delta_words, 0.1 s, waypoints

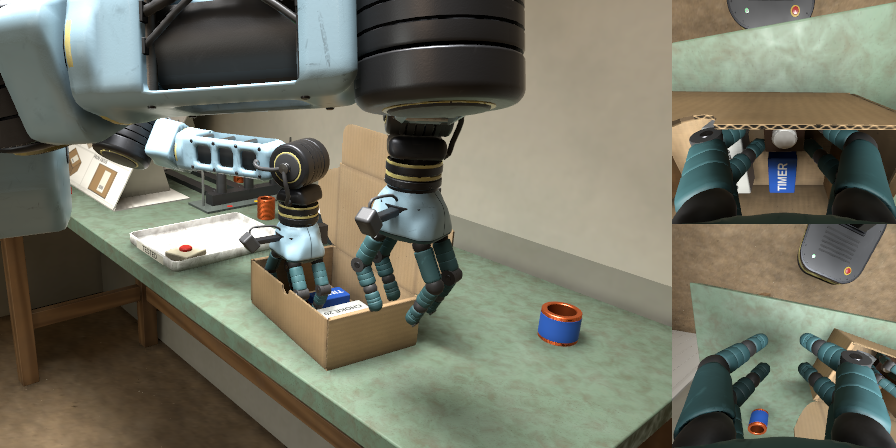R 89 308 658, 0 100 0, -79 0 61, 32, tips 19 -24 131, 19 24 131, -19 24 131, -19 -24 131. L -43 432 900, 0 100 0, -53 0 85, 43, tips 18 30 131, 19 -30 131, -19 -29 131, -19 30 131. Base. Camera 454, 1 32 95, 100 -4 0

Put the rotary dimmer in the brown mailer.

R right 0 tipaway 0 close 1t500500500i500500500m500500500r500500500 L up 21 near 1 tipaway 0 open 4t500501500i500497500m500497500r500502500 B500500500
